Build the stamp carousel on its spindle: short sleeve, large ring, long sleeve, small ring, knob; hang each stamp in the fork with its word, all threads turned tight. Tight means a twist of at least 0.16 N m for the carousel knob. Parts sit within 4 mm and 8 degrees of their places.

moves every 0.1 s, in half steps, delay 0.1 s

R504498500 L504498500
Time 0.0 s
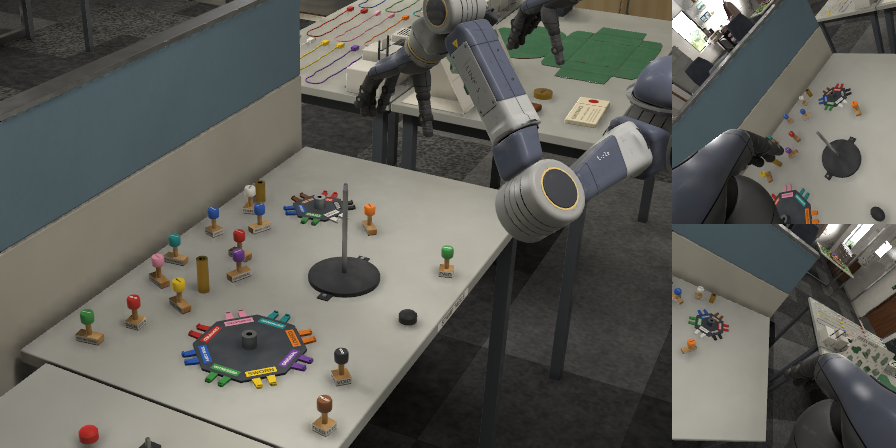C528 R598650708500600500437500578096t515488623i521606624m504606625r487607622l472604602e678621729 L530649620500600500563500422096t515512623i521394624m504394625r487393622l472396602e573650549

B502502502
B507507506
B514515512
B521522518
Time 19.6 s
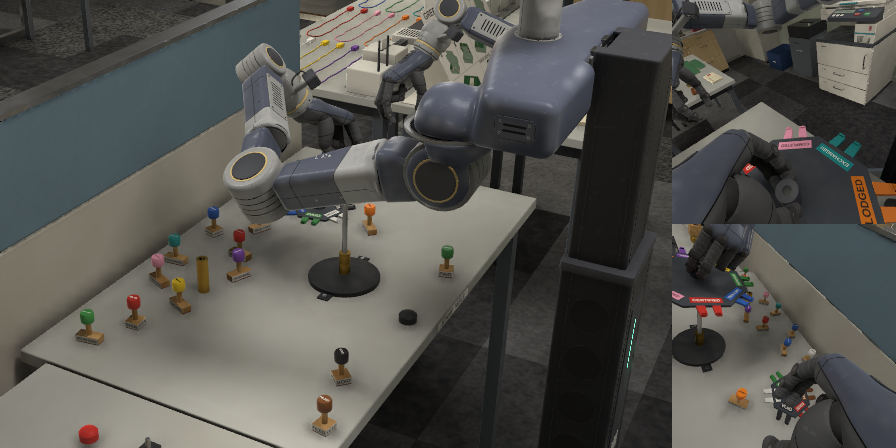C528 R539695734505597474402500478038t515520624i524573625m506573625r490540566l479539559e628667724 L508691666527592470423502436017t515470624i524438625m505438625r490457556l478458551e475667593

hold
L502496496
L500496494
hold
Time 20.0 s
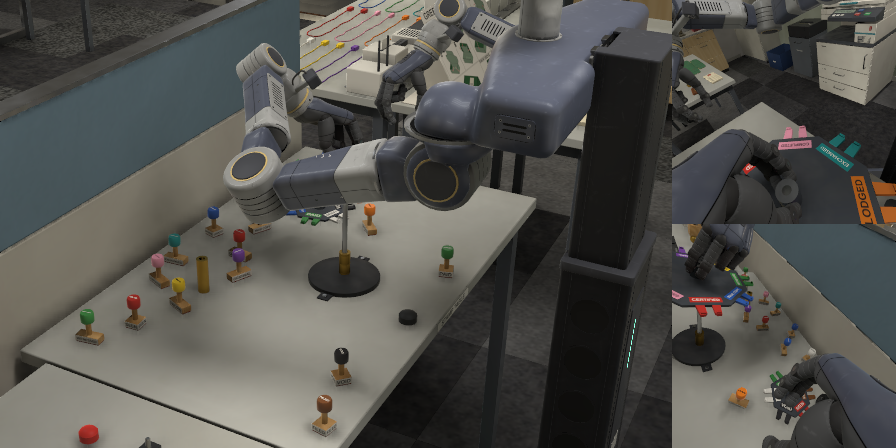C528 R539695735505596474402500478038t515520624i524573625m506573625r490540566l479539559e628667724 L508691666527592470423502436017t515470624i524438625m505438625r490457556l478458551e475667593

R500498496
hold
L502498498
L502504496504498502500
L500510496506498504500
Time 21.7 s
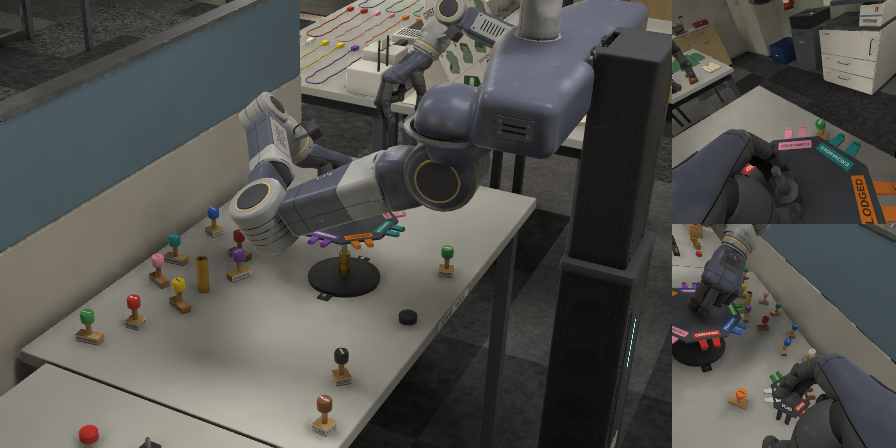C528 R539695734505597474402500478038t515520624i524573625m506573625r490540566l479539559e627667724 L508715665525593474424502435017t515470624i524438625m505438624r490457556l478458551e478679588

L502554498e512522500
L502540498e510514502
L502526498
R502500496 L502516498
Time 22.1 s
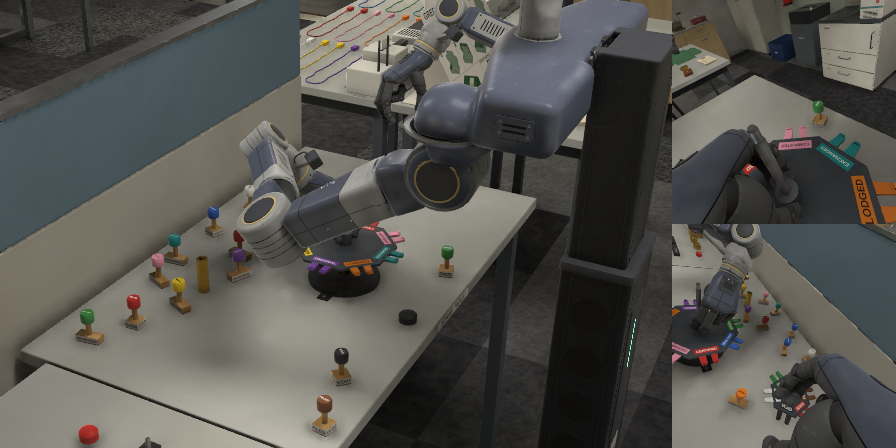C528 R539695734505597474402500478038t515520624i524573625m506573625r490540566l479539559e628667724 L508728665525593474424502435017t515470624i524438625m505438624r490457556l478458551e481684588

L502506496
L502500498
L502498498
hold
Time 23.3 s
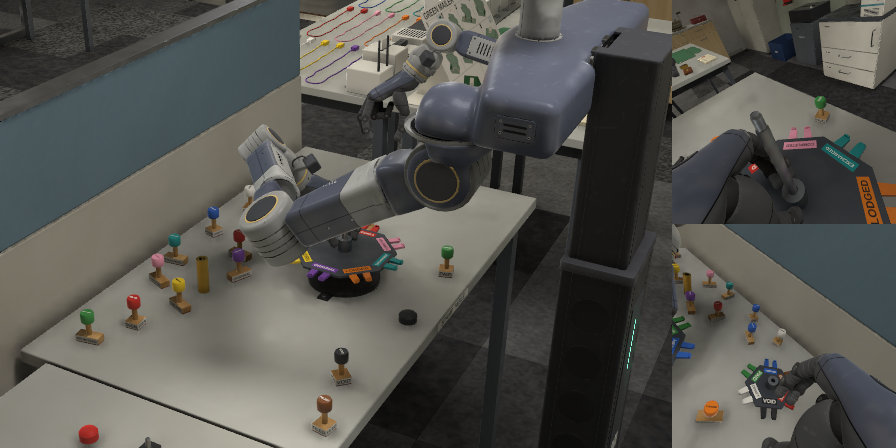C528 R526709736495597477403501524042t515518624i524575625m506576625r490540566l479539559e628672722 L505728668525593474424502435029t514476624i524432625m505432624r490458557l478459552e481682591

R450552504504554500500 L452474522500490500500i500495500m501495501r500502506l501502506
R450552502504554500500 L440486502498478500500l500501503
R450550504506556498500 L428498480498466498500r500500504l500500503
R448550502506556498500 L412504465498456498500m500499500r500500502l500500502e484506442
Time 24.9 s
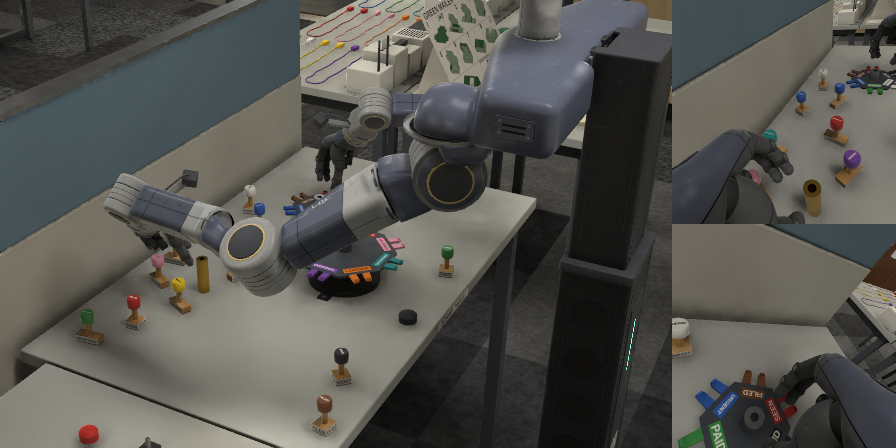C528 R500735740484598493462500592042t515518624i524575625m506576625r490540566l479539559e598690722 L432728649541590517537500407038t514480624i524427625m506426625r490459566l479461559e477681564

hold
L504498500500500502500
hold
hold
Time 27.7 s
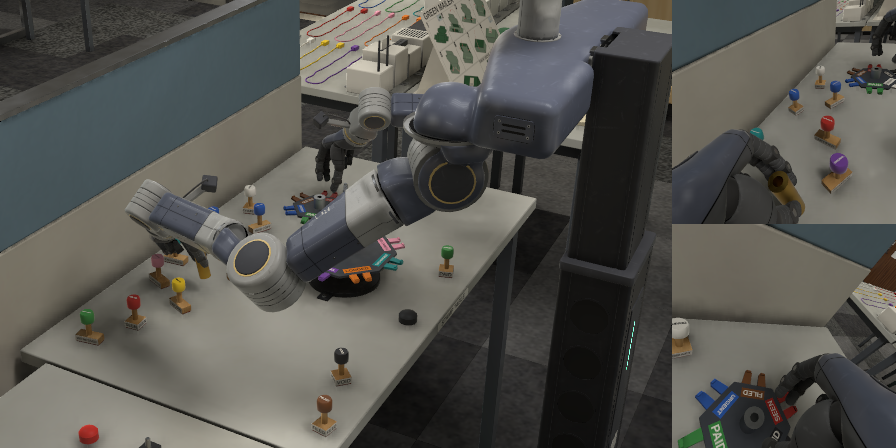C528 R500735740484598493462500592042t515518624i524575625m506576625r490540566l479539559e598690722 L441732652540590517538500408013t515469624i523441624m506439625r491460559l479460553e480686561

L538470506r500499498e500496480
L562454510500500502500e502494470
L580442512500500504500r500499499l500499499e504496468
L590434517500500504500e502492474
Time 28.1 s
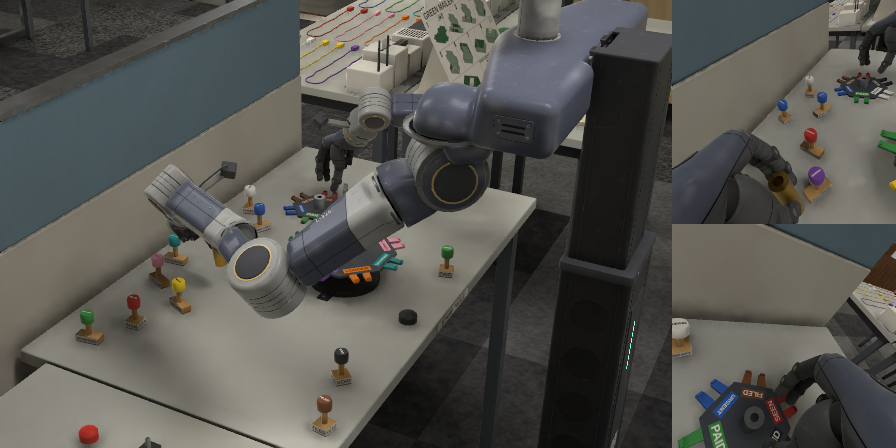C528 R500735740484598493462500592042t515518624i524575625m506576625r490540566l479539559e598690722 L451725654539590517538501408013t515469624i523441625m506439625r490458557l479459551e480686556

L592432517500500504500e496488482
L594430519500500504500e492482490
L594430519500500504500e488478500
L596432517e484476510
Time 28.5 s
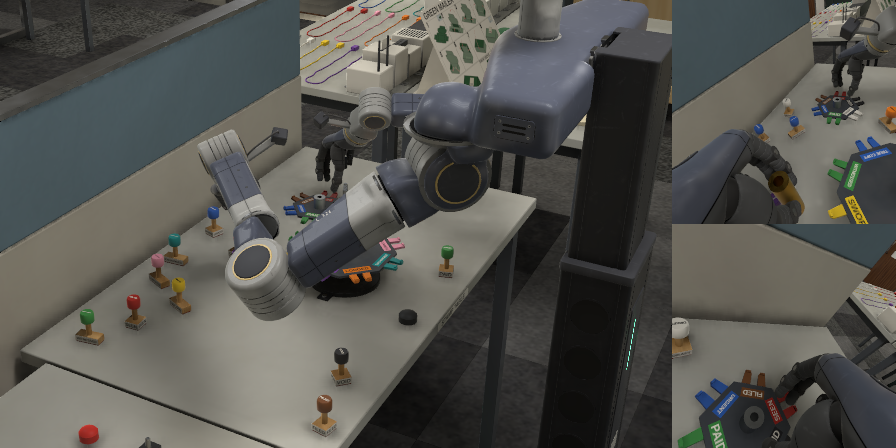C528 R500735740484598493462500592042t515518624i524575625m506576625r490540566l479539559e598690722 L471710658536592517539502408013t515469624i523441625m506439625r490458556l478458551e480683551

L594432517500500502500e480472518
L592430517500500504500
L590432517500500504500
L580444514500500502500
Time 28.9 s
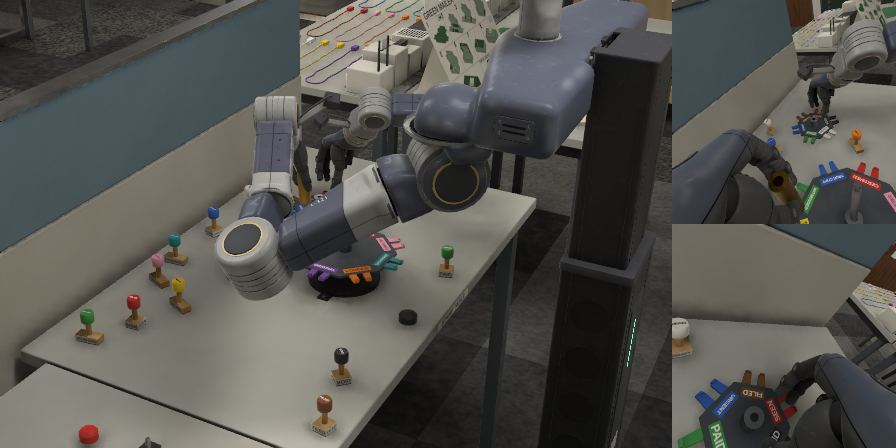C528 R500735740484598493462500592042t515518624i524575625m506576625r490540566l479539559e598690722 L491696662533593517539503408013t515469624i523441625m506439625r490458556l478458551e476677555

L564454510500500502500t500484495i500506498m499510496r500499499
L548466508
L536478506
L528494502e496490514
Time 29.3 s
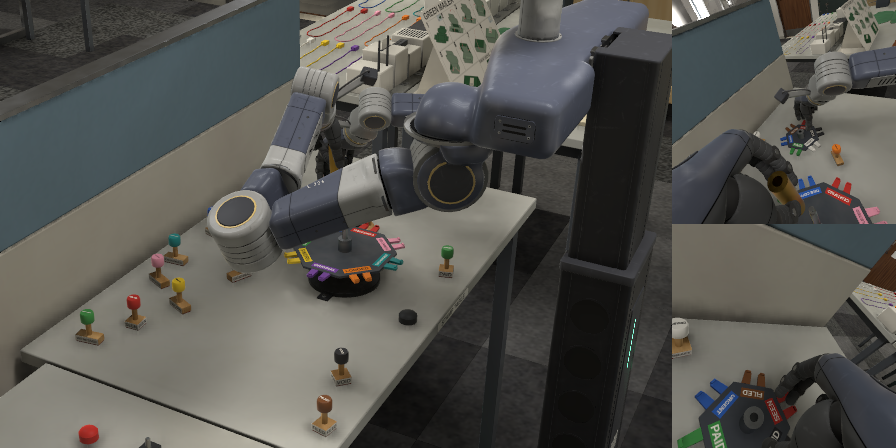C528 R500735740484598493462500592042t515518624i524575625m506576625r490540566l479539559e598690722 L505686665531594517539504408013t515468624i524442625m505439625r490457556l478458551e472670564

L522506500502500502500
hold
hold
L500498498
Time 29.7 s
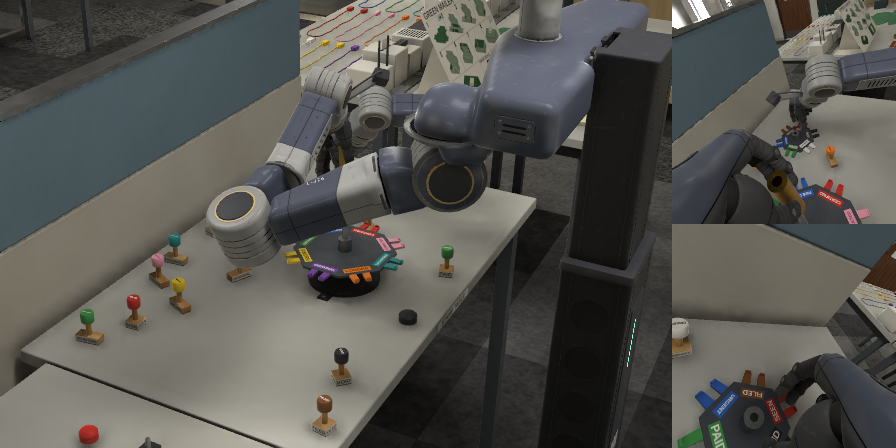C528 R500735740484598493462500592042t515518624i524575625m506576625r490540566l479539559e598690722 L508687666530594518539505408013t515468624i524442625m505439625r490457556l478458551e472670565

hold
R500502498t500505500i500496500m500496500 L502500498
R492520494i500495500m500495500e486500500 L502506498498500504500
R482540490t500505500i500495500m500495500 L502512498498500508500
R478546488t500504500i500495500m500495500 L502516498
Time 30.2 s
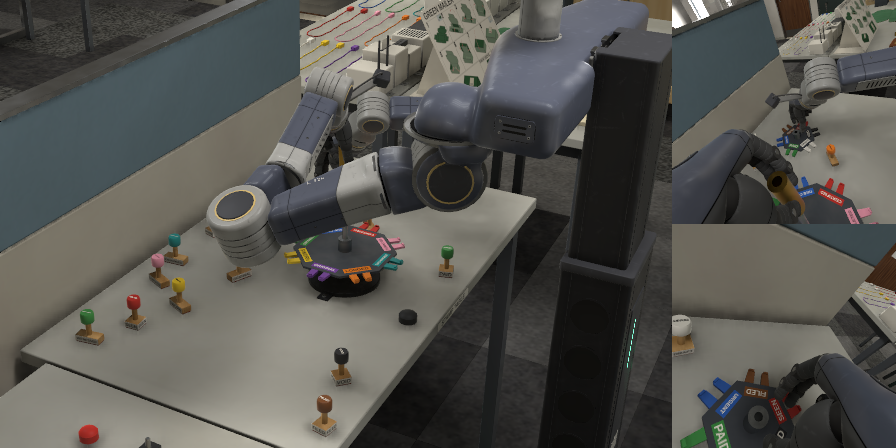C528 R499738740484598493462500592034t515522624i524571625m506571625r490540566l479539559e597690722 L508688666528594517539505408013t515468624i524442625m505439625r490457556l478458551e472670565

R482542488t500504500i500495500m500495500 L502518498
R490524492t500504500i500495500m500495500 L502516498
Rt500504500i500495500m500495500 L502518496
Rt500504500i500495500m500495500 L502520498
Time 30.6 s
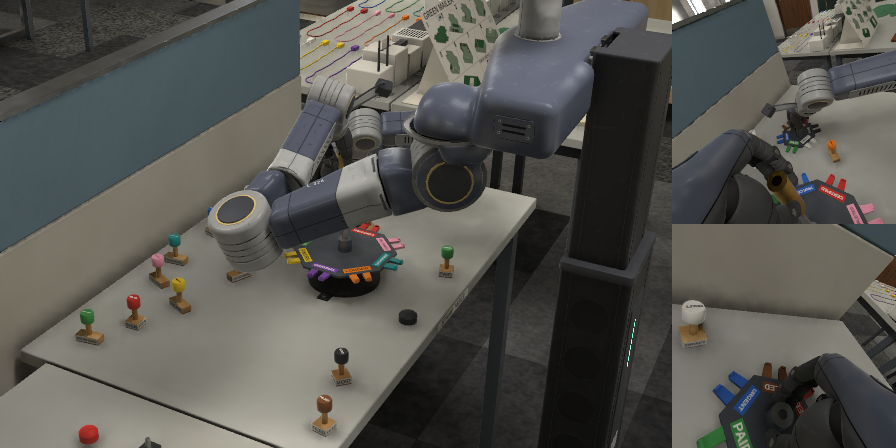C528 R495746738484598493462500592023t515527624i524565626m506565625r490540566l479539559e594694720 L508693666527595517538505408013t515468624i524442625m505439625r490457556l478458551e472672565

Rt500499500i500494500m500494500 L502524498
Rt500504499i499498499m500498499 L500538498
Rt501511497i499497498m500497498r500501498l500500498 L500550498t499484495i499504499e512526486
Rt502519495i499495498m499495497r500500497 L500554498502500496500e516530480
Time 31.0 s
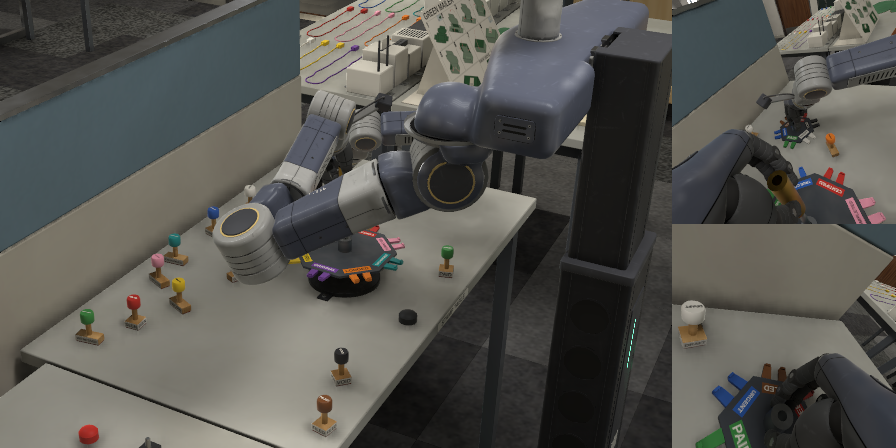C528 R495745738484598493462500592020t515527625i524562625m506562626r490540566l479539559e594694720 L508700665527595516538505408013t515469624i524442625m505440625r490457556l478458551e474676563

Rt502518495i499493498m499493497l501500497 L498554498504500492500e520536476
Rt501517495i499491497m500491496r500500497 L498552500504500492500
Rr500500497l501501497 L498550500504500494500
Rt501514496i499493498m500492497r500500497 L498542498
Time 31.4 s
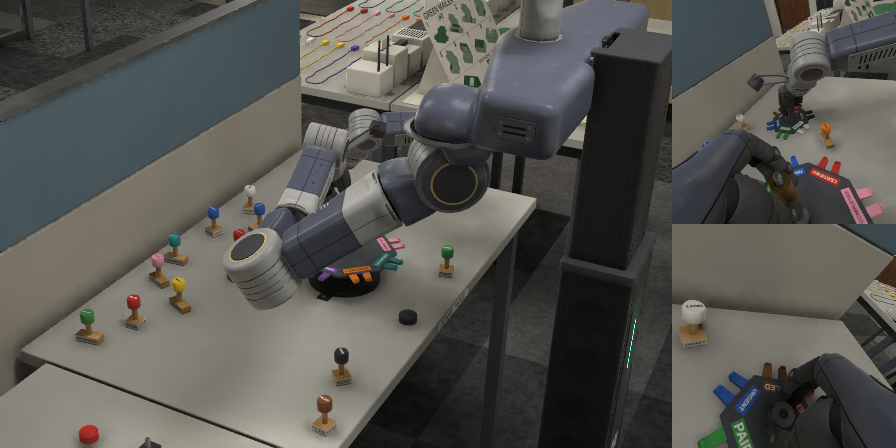C528 R495745738484598493462500592017t515530624i524562625m506563625r490540562l479539556e594694720 L508712665532593518538505408013t514469624i524442625m505440625r490457556l478458551e478683559

R500494500t501511497i498495499m499493498r500500497l500500498 L500532498
R500476500r500500497l500500498 L500522500
R502458498i499494498l500500498e496480514 L500514500
R502452498m500493497r499501498l500501498
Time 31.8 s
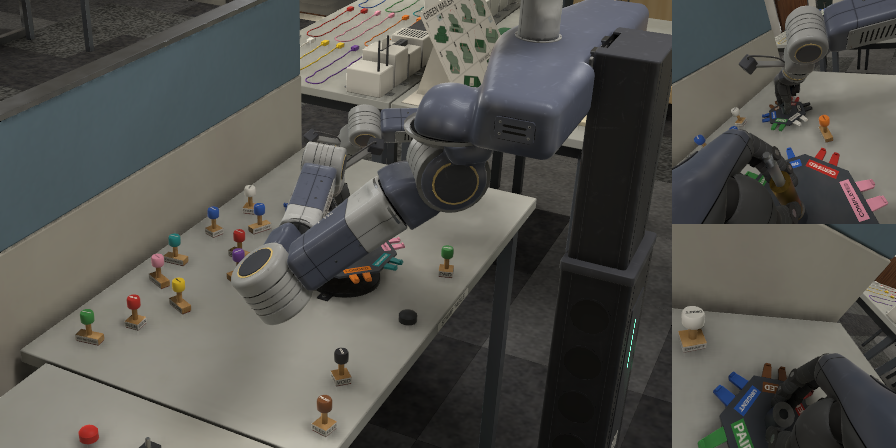C528 R495742738484598493462500592018t515530624i523562625m506563626r491540558l479540553e593693721 L508718666533592519538506408013t515469624i524443625m505440624r490457556l478458551e482688556

R502458500t501513496i499493498m500492497 L500506500
R500474500t501515495i499493498m500492496l500501499
Rt501517495i498492498m500491496r500502499 Lt499482494m501508497
Rl500501499
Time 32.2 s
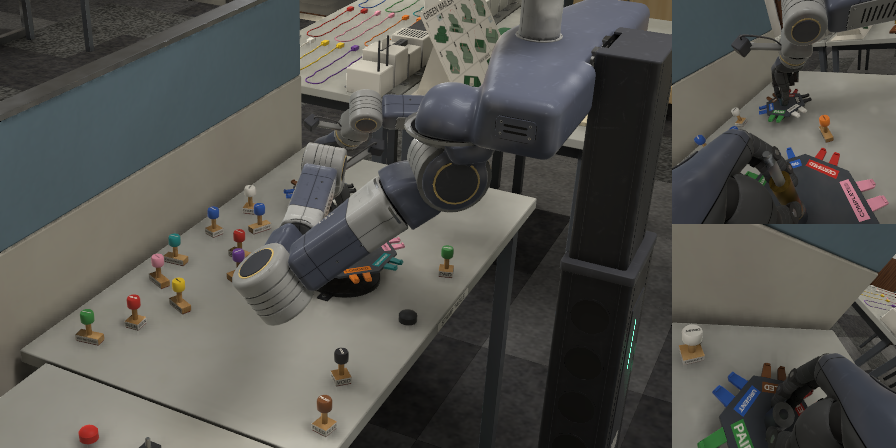C528 R495735738484598493462500592018t515529624i524562625m506562625r490541557l479541551e593690723 L508719666533592519538506408013t515469624i524443625m505441624r490457556l478458551e482688556

hold
Rr500501499
hold
hold
hold
R500498500
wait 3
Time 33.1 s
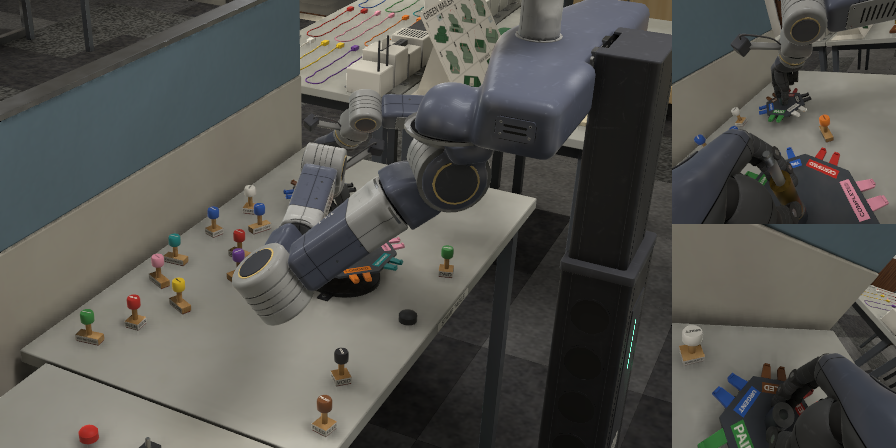C528 R495735738484598493462500592018t515529624i523562626m507562625r490543556l478542550e593690723 L508719665533592519538506408013t515469624i524443625m507440624r490457556l478458551e482688556

R502486496500490500500 L500506500t499491498i500501500m499504499
R502470492500478500500 Lt500501500i500501500m500501500
R504454488500466500500e522468518 Lt500501500i500499500m500499500
R504442484500456500500e526458524 L498500498t500502500i500497500m500497500
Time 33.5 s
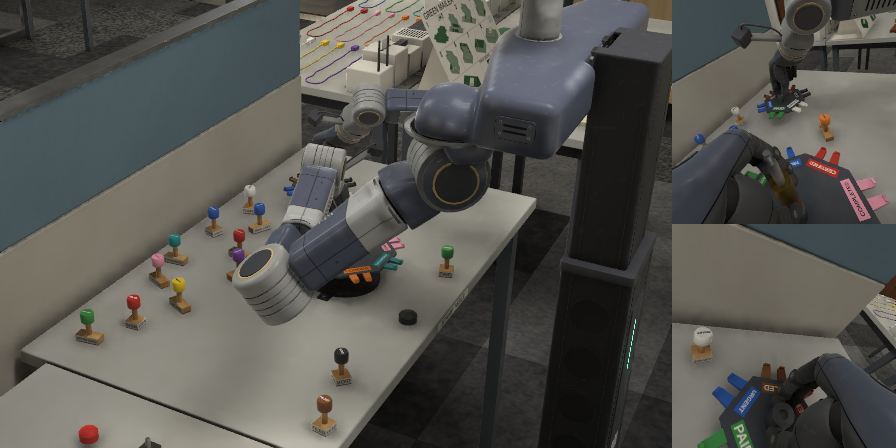C528 R495731737485598491451500587018t515529624i523562626m507562625r490543556l478542550e595688724 L508719666533593519539505408015t515472625i524442625m506440625r490457556l478458551e482688556

R504434480500450500500e526454524 L484490490t500502500i500495500m500495500
R504430480502448500500e522452522 L466478482t499506499i500490500m500491500r500501502l500501501
R504428480502448502500e518454518 L446464474t499515499i501482500m500485500r500502506l501503503
R502430478500448502500e512456516 L436456470t500511500i500485501m500487501r500502506l500501504
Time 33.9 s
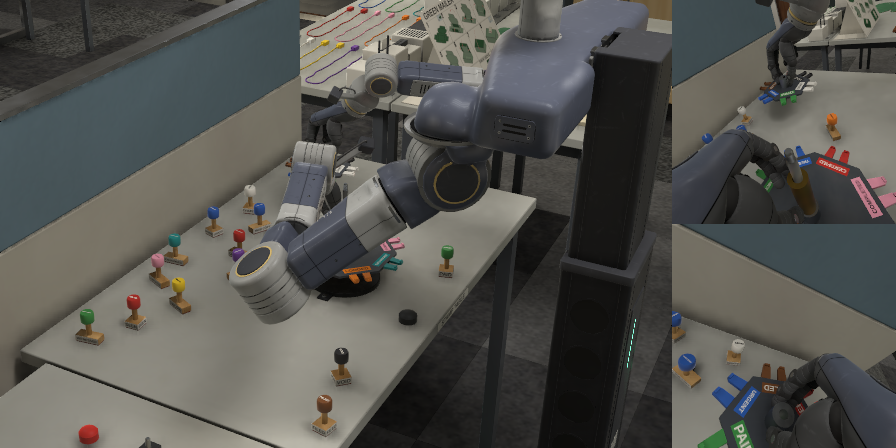C528 R496715733489599487419499559018t515529624i523562626m507562625r490543556l478542550e602676730 L500715663533593519539505408035t515480624i524430625m507429625r490458558l478460552e480685552

R504432478500448500500e502456516 L444458472500502500500i499491500r500503504l500501503
R504432480500448500500e494460514 L462468474498506500500m500497500r500501505l500501505
R504432480498448500500 L494488474496514504500r500499503l501501504
R502432478498446500500 L522510472496522508500t500499500r500499503l501500504
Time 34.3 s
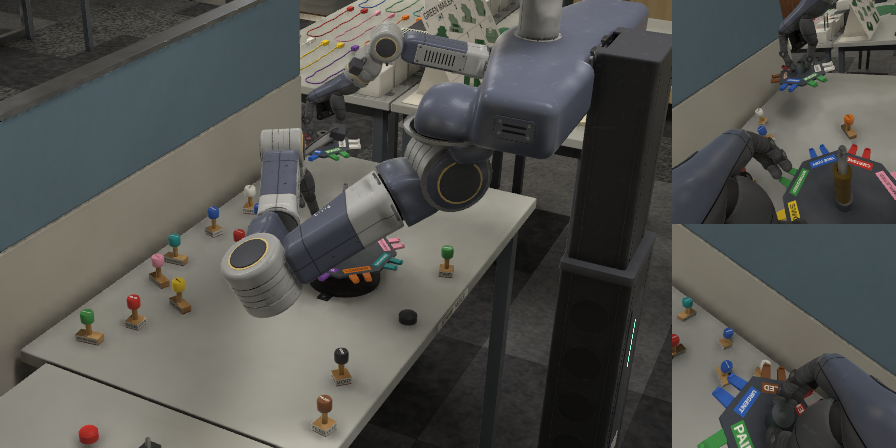C528 R497702729494599484404499528018t515529624i523562626m507562625r490543556l478542550e602669732 L492709658533593517535505407050t515486624i524421625m507421625r490461564l478461557e479679548

R504436472500446500500 L550526466496532512500
R506444468500448500500 L568532458496540514500e506500484
R506454460500448500500 L576528452496544516500e502494484
R506464452500446500500 L582524451496546518500e500494484
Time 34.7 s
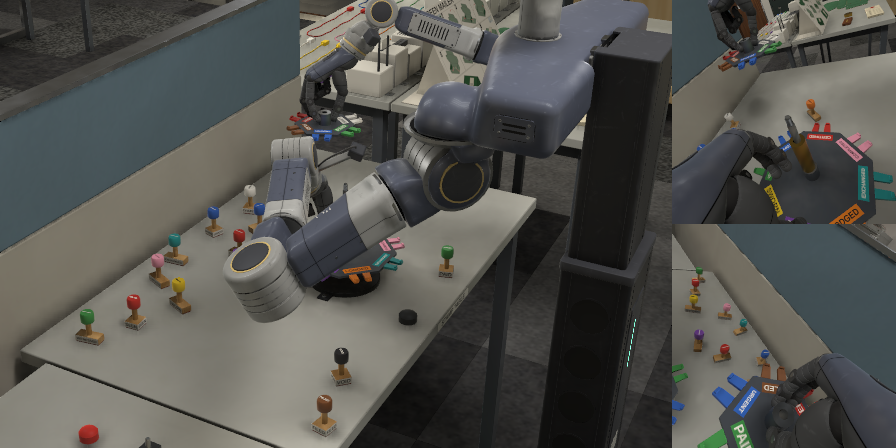C528 R498689723501598483401499489018t515529624i523561626m507562625r490543556l478542550e597664734 L503714649527596506510504401049t515485624i523421625m507421625r490460566l479461560e480679544

R508476446500448500500 L582524451498546516500e502496490
R510486440500448500500 L580528452500546516500e502498492
R512494432500448500500 L574540454502548518500
R512498430498448500500e464502498 L568550456504548516500
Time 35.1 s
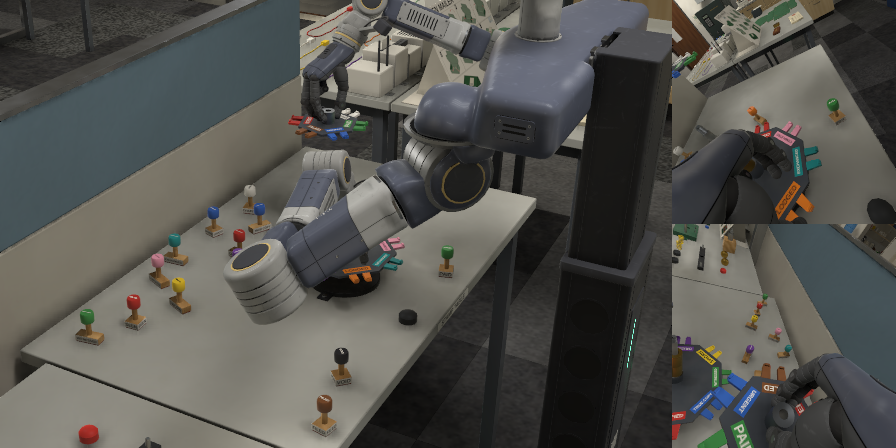C528 R500685711508599485413499450018t515529624i523561626m507562625r490543556l478542550e590662735 L520721639514599498474502403049t515485624i523421625m507421625r490460566l479461560e481678541

R512500428498448500500e458502496 L560556462504544514500
R512498428500448500500e454502494 L552558466504540514500
R512498428500448500500e454498494 L540548474504530510500
R512500428500448500500e452498492 L526532484504520506500
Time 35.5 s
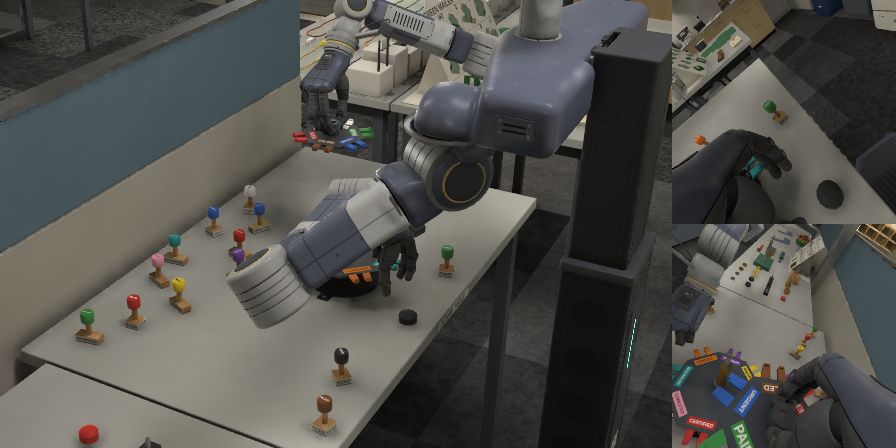C528 R503685696513599489440499420018t515529624i523561626m507562625r490543556l478542550e581662734 L532733631502600498444500417049t515485624i523421625m507421625r490460566l479461560e482680541

R514502430500448500500e446500488 L514516492502510504500
R514506430498448500500e444504484
R512510430498448500500e442500482
R512514432500450500500
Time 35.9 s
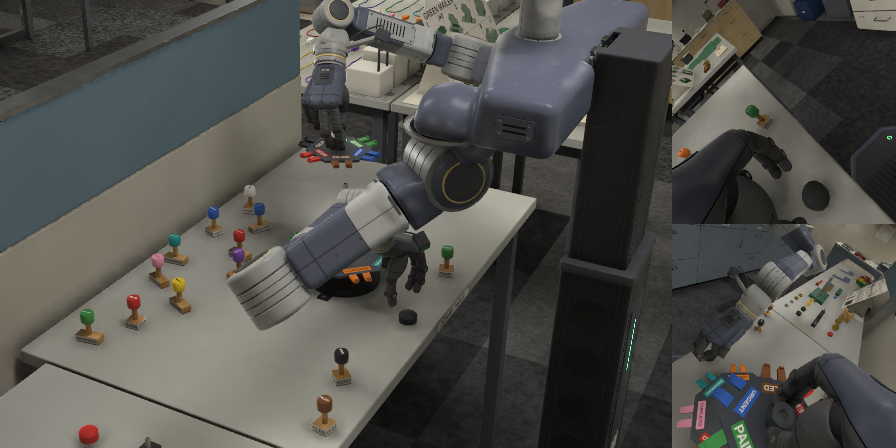C528 R505686681516598494476498403018t515529624i523561626m507562625r490543556l478542550e570662732 L534736630500600500439500421049t515485624i523421625m507421625r490460566l479461560e482681542

R512518436500452500500
R512518442500456500500
R510516456500466500500
R506510470500478500500
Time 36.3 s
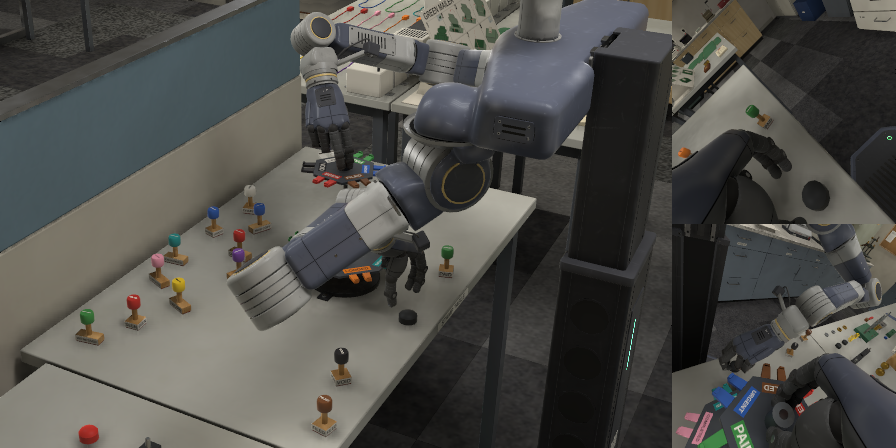C528 R508690668517599500511498401018t515529624i523561626m507562625r490543556l478542550e558663726 L534736630500600500439500421049t515485624i523421625m507421625r490460566l479461560e482681542

R504504486500488498500
R504500496
hold
hold
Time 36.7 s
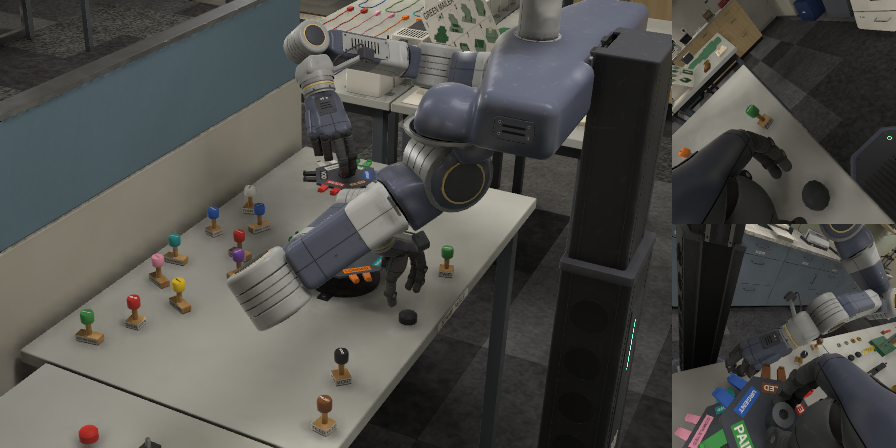C528 R508692665518598502519498402018t515529624i523561626m507562625r490543556l478542550e554664724 L534736630500600500439500421049t515485624i523421625m507421625r490460566l479461560e482681542

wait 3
L502500500
hold
hold
R502506498 L508522494t500496500i500504500m500504500
R502516498500502500500 L514542490t500495500i500505500m500505500
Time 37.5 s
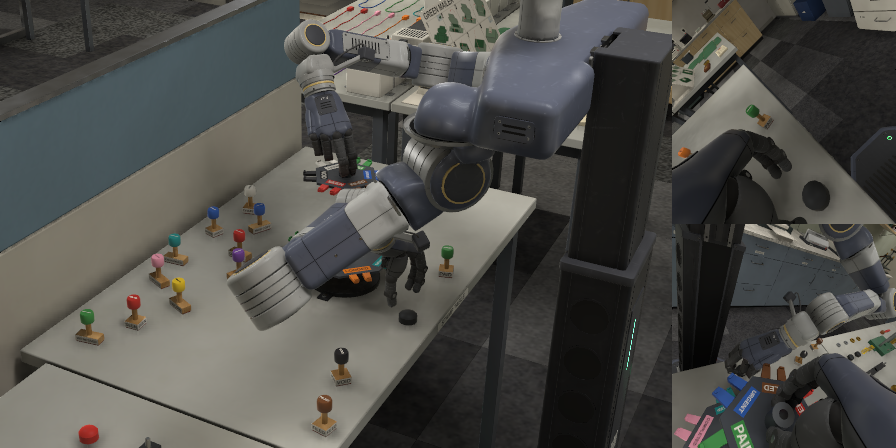C528 R508692665518598502519498402018t515529624i523561626m507562625r490543556l478542550e554664724 L534737630500600500439500421049t515485624i523421625m507421625r490460566l479461560e482681542

R504520498e504506500 L514546488t500495500m500505500
R504518498e502504500 L512542490t500495500i500504500m500505500
R502516498e500506498 L508526494t500496500i500504500m500505500
R502518500e500508498 Lt500496500i500504500m500505500
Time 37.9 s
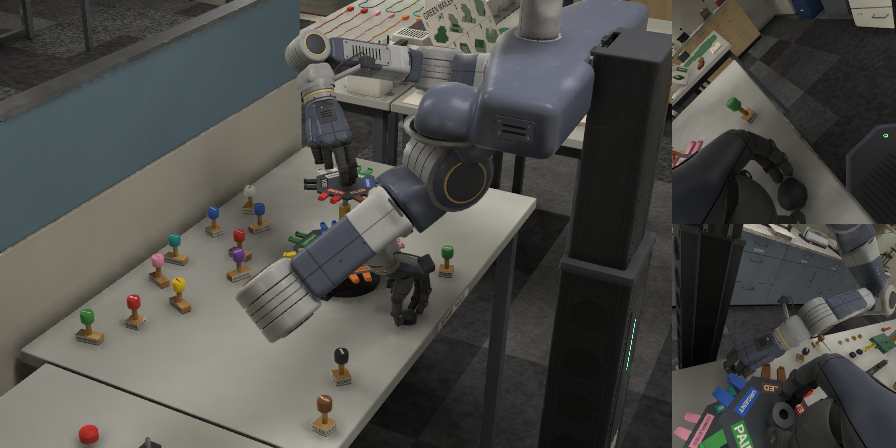C528 R508696665518598501518498402018t515529624i523561626m507562625r490543556l478542550e555666724 L537747627500600499439499421036t515479625i523427625m506428625r490460566l479461560e485685540

R502522500 Lt500495500i500504500m500505500
R502526500 L502498498t500495500i500504500m500505500
R502526498 Lt499500500i500504500m499500500
R502526498 Li500504500
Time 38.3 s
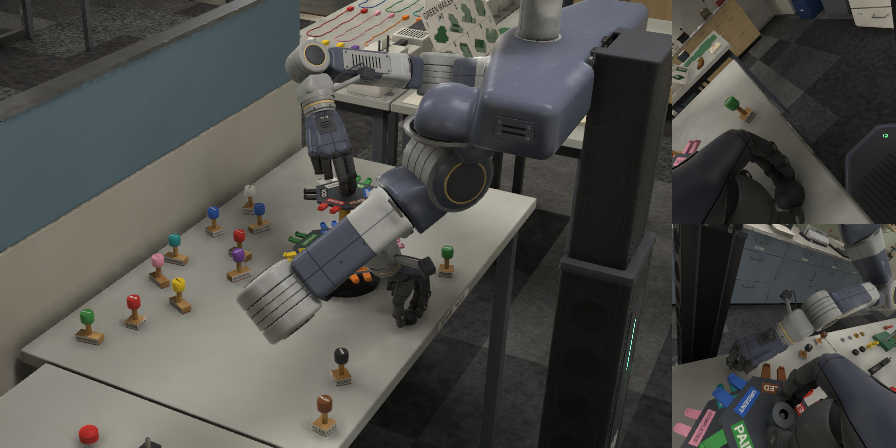C528 R508701665518598501518498402018t515529624i523561626m507562625r490543556l478542550e556668724 L537747627500600500439500420028t515476625i523432625m506433626r490460566l479461560e485685540

R502520498 Lt500495499i500501500m500502499
R502514500 Lt502487497i500502499m500506498r500500498l500500498
R502506500 Lt502487497r500500497l500500497
L502496500t501487497i499505499m500507498l501500497
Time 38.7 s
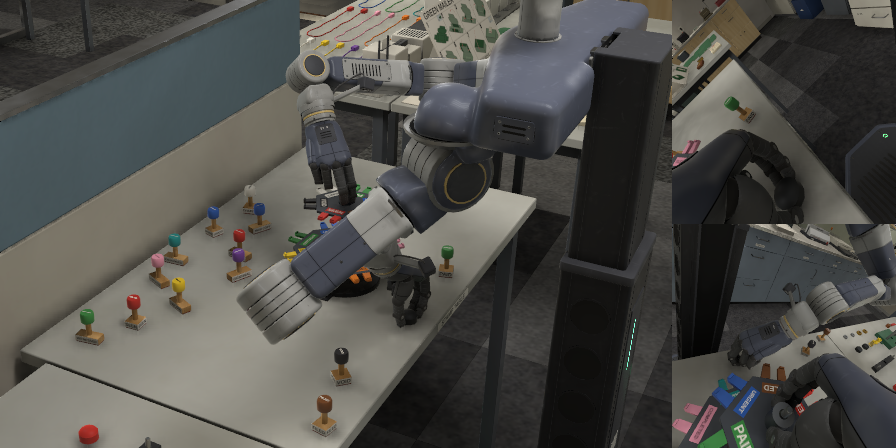C528 R508706665518598501518498402018t515529624i523561626m507562625r490543556l478542550e557671723 L537747627500600500439500420026t515474624i524433625m506433625r490460565l479461559e485685540

L502480500i499506499r500500497l501499497
L502460500r500500497
L502454500t501487497m500508498l500500498
L502460498r500500497l500500498
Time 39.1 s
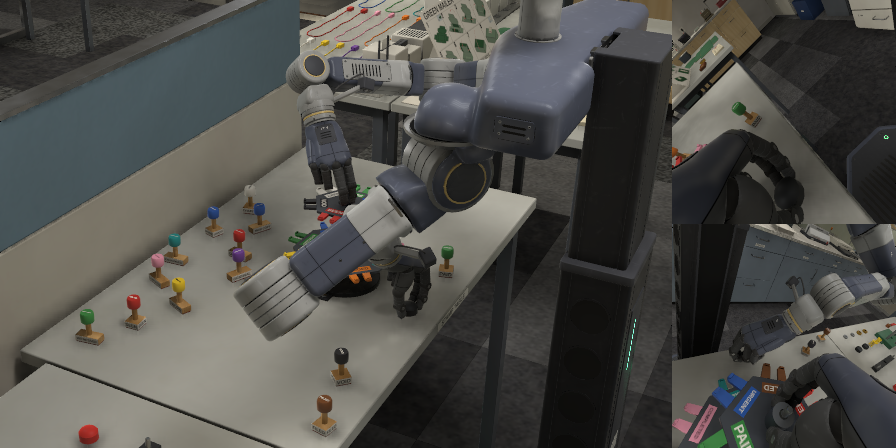C528 R508706665518598501518498402018t515529624i523561626m507562625r490543556l478542550e557671723 L537741627500600500439500420026t515474624i524433625m506433625r491460561l479460555e484684540

L502476498i499506498l500500498
Lt501486496m500508497r499499497l500499498
L502498500t501485496l500499498
hold
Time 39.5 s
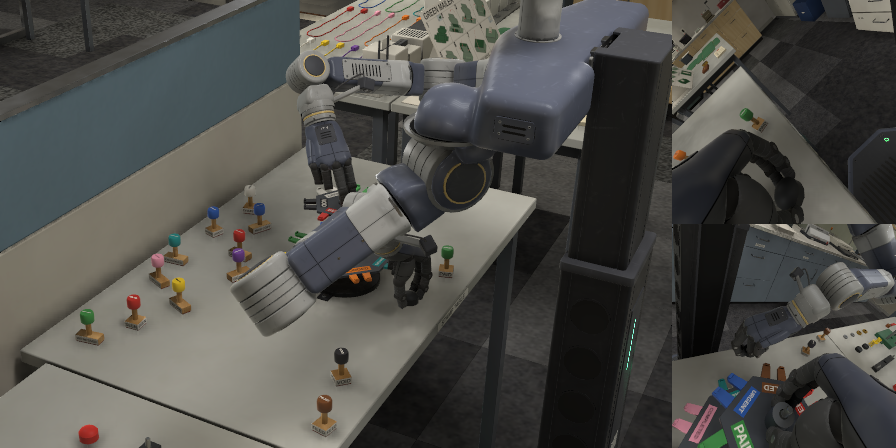C528 R508706665518598501518498402018t515529624i523561626m507562625r490543556l478542550e557671723 L537737627500600500439500420025t516474624i524434625m506433626r490459558l479459552e483682540

Rt501512497i500494498m499493497 Lr500499499l500499499
Rt500504499i500498499m500498499 Lt501484496i499507499
Rt500499500i500501500m500501500 Lm499509497r500499499
Rt500498500i499502500m500502500 Li499507498r500499499
R500498498t500497500i499503500m500503500 L502496500t501483496
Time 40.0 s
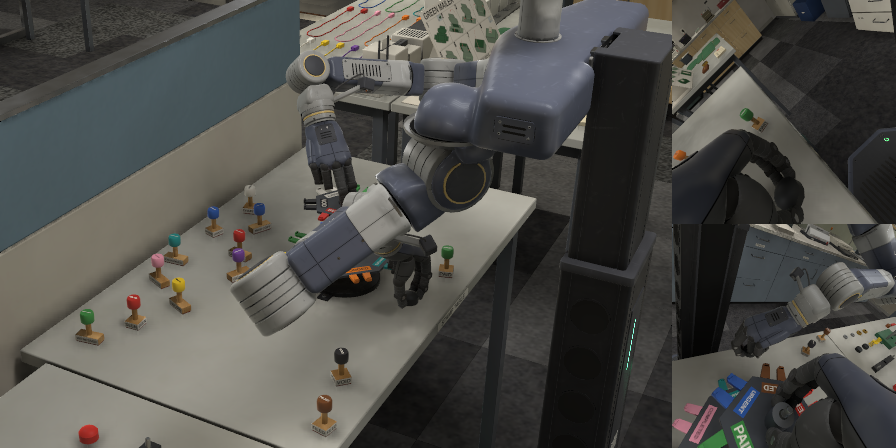C528 R508706665518598501518498402020t515528624i524562625m507563626r490543556l478542550e557671723 L537737627500600500439500420025t515474624i524434625m506433626r490458557l478458551e483682540

R484488496t500496500i500504500m500504500 L498480506502496500500r500499499
R468476494t500490500i500512500m500511500r500498504l501498502 L492458512502492500500m500509496
R462468496500502500500t500493500i500511500m500509500l500498505e464470488 L486432518500486500500
R466460504500508500500i500507500r500498507l500499504e474468494 L484414524498482500500
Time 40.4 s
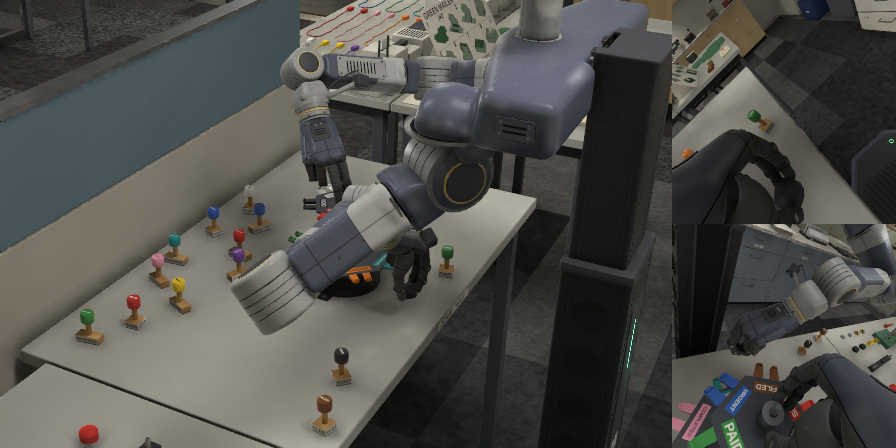C528 R505703664518598501518498402032t515523624i524569626m506570626r490542557l479541551e553669722 L536732629500600500442500419025t515474625i524434625m506433625r490457556l478458551e483681540

R490454522500518498500l500499506e504476510 L482408526500480500500
R516450542500528498500r500500504e538484528 L482410528500480500500
R536446562500540498500r500500502e570488542 L482414532500482500500
R548448578502548498500r500500502l501500502e590488547 L478422536500482500500
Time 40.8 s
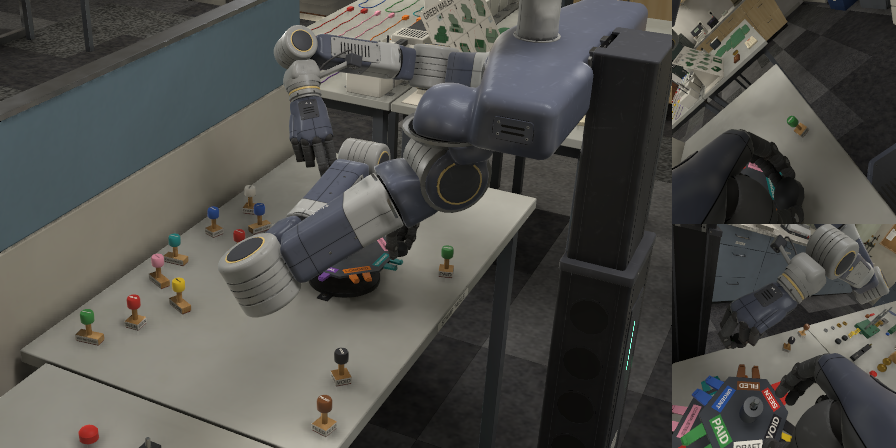C528 R501694669520598499505498400042t515518624i523576626m506575626r490540564l478539558e554664724 L531713634500600500454500411025t515474625i524434625m506434625r490457556l478458551e478677547

R553462588502550498500e602496541 L468436546500480500500
R553478594500550498500e608504531 L460450556500478502500
R555492598498550496500e612508521 L450466568500478502500
R557498600498550496500e610508511 L444480576500480500500
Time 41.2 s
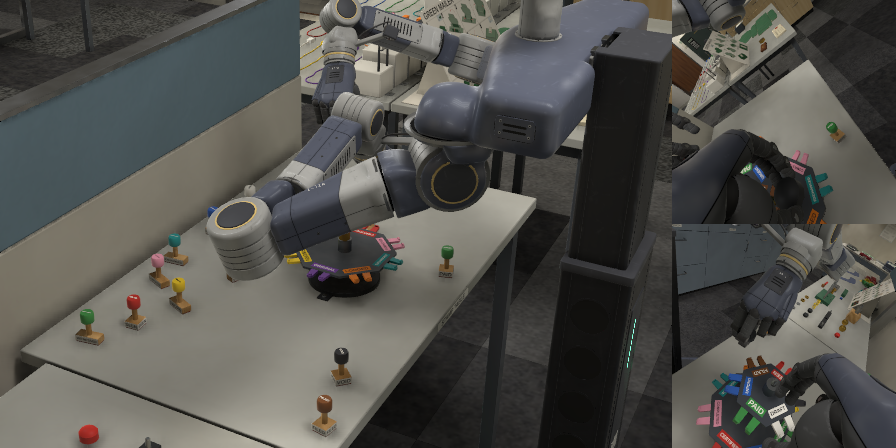C528 R512685688519598492468499405042t515518624i523576626m506575626r490540566l479539560e577663733 L524698644500600500468500405025t515474625i524434625m506434625r490457556l478458551e472669559

R557500600500550496500 L448480568500482500500
R557502598500548496500 L458476554500486500500
R557510596500548496500e588512485 L468478540502488502500e494478528
R555518594500550498500e582512481 L476484530502490502500e496482520
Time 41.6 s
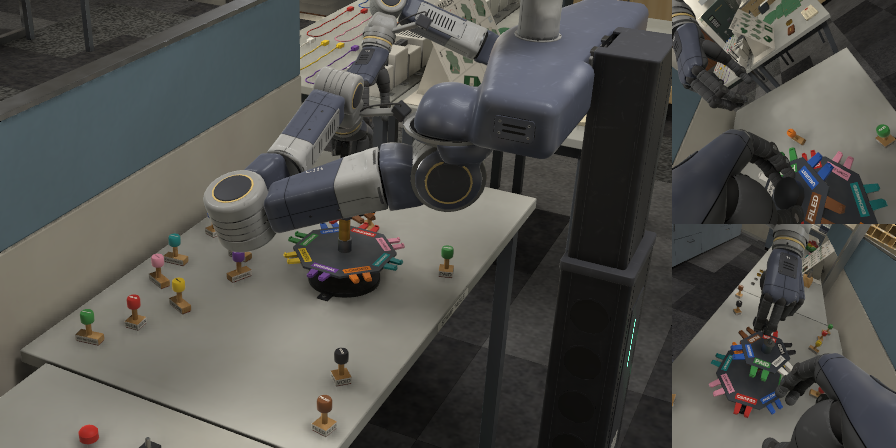C528 R526686713517597483431499427042t515518624i523576626m506575626r490540566l479539560e605667733 L512693661501600499482499402025t515474625i524434625m506434625r490457556l478458551e470663570

R551528586500548498500e572516476 L484500518e500496512
R546536574500542498500e554520476 L490512512500496500500
R534534554500532498500e538518480 L494510504
R522524534500522498500e524512486 L498504498
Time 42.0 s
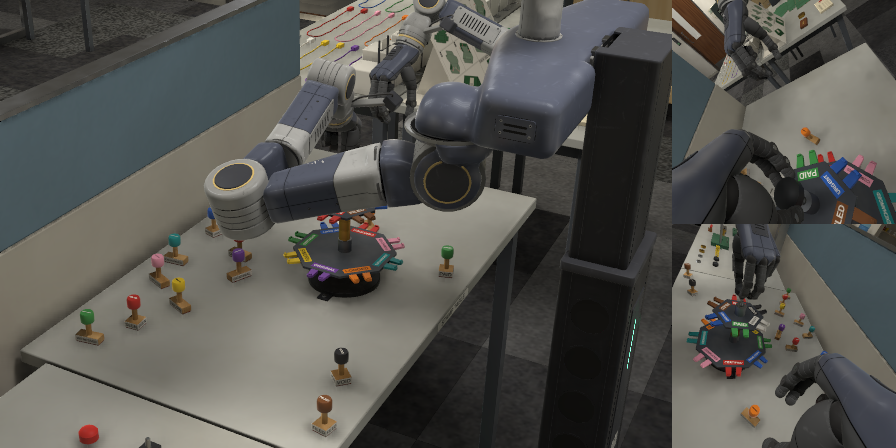C528 R536692729511597477412499452042t515518624i523576626m506575626r490540566l479539560e617670728 L509693665500600499486499401025t515474625i524434625m506434625r490457556l478458551e470663572

R510512516
R504502502500504500500
hold
L502498498
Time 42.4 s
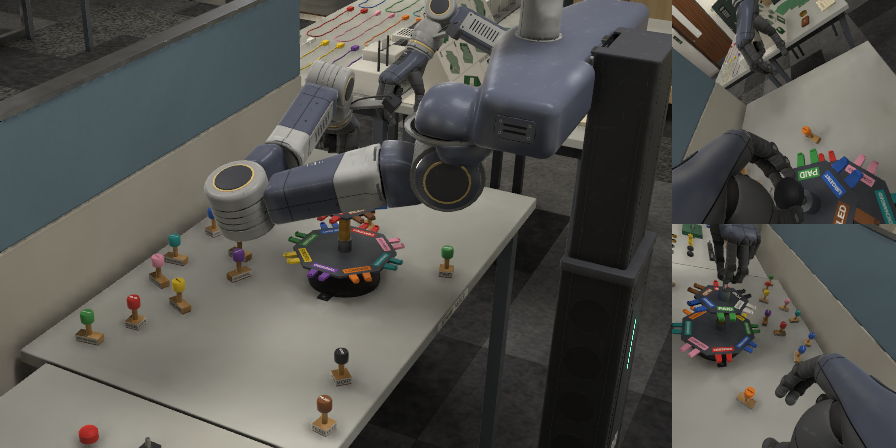C528 R539695734510596476407500462042t515518624i523576626m506575626r490540566l479539560e621672726 L508694665500600500487500401025t515474625i524434625m506434625r490457556l478458551e470663572

hold
hold
R500498496
R498498494 L500496496
hold
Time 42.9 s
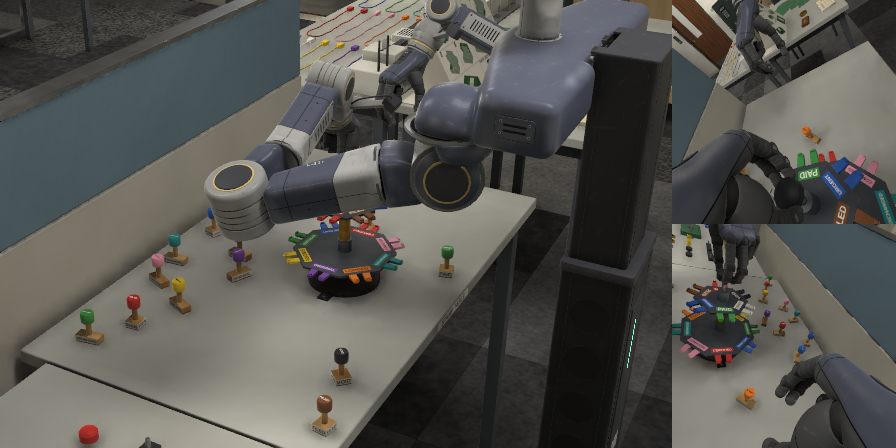C528 R538695734510597476407500462042t515518624i523576626m506575626r490540566l479539560e620672726 L508693665500600500487500401025t515474625i524434625m506434625r490457556l478458551e470663572

hold
hold
L500506498
L500512498
L500512498
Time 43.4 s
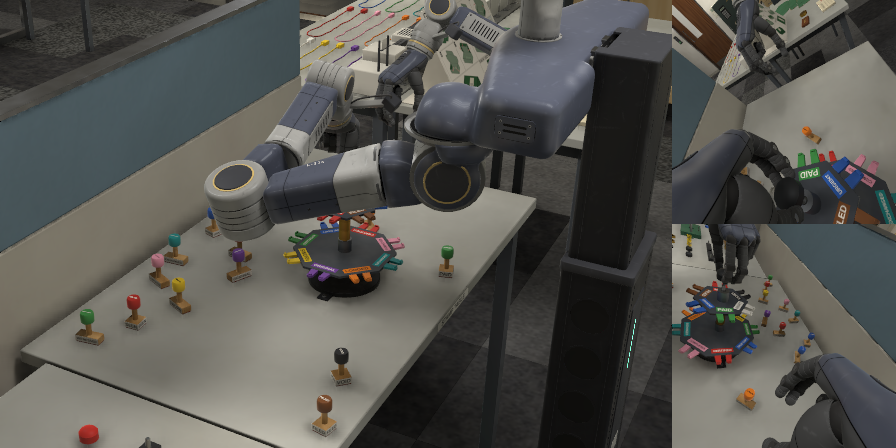C528 R538695734510597476407500462042t515518624i523576626m506575626r490540566l479539560e620672726 L508694665500600500487500401025t515474625i524434625m506434625r490457556l478458551e470663572

L500510498
L502510496
L502510496
L502510496
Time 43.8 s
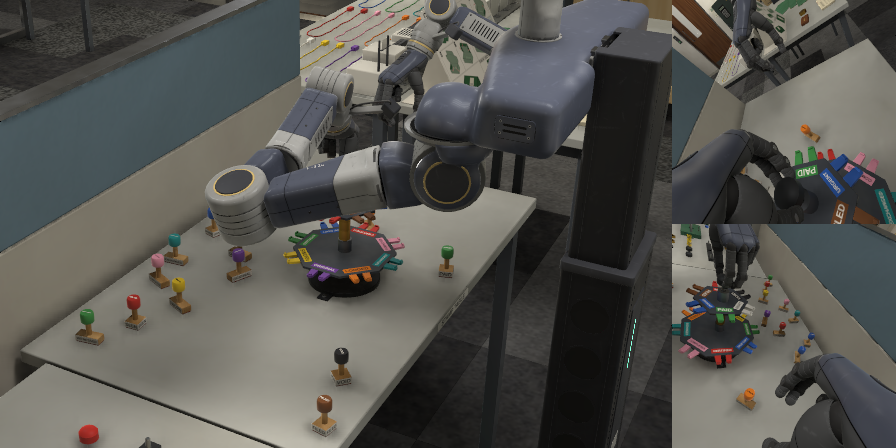C528 R538695734510597476407500462042t515518624i523576626m506575626r490540566l479539560e620672726 L508696665500600500487500401025t515474625i524434625m506434625r490457556l478458551e470665572

R502498498 L500514496500500500500
hold
R500498498
hold
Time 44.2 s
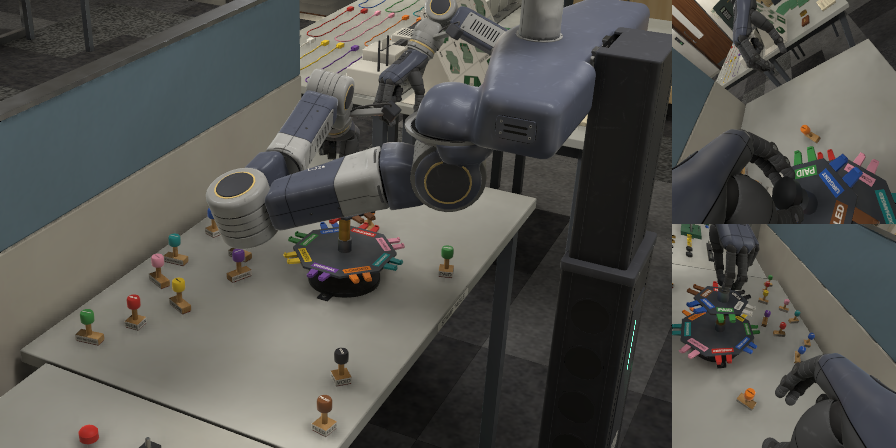C528 R538695734509597476407500462042t515518624i523576626m506575626r490540566l479539560e620672726 L508697665500600501487501401025t515474625i524434625m506434624r490457556l478458551e471666571

hold
L500510496498526500500
L500510496498554500500
L500510496500574500500
L498508496500588500500
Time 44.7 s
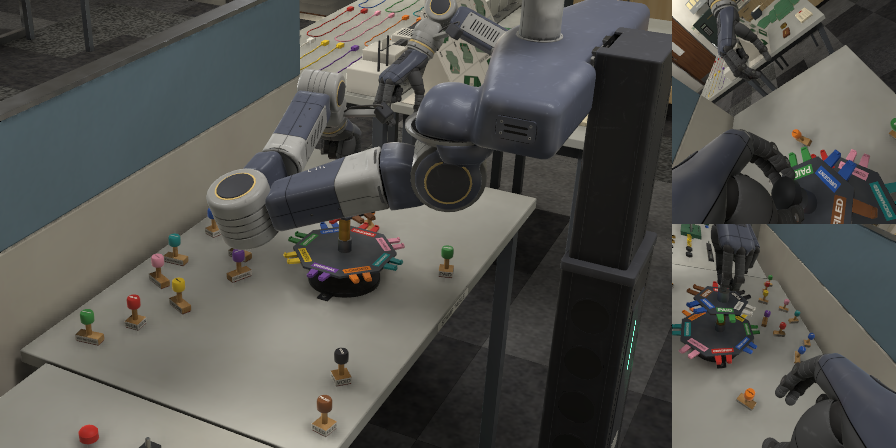C528 R538695734510597476407500462042t515518624i523576626m506575626r490540566l479539560e620672726 L508697665500600500461500408024t516473625i524434625m506434624r490457556l478458551e471667573

L498506498500598500500e506500552
L498500500502602500500
L498498500502602500500t498483495
L500498502500602498500e519476592
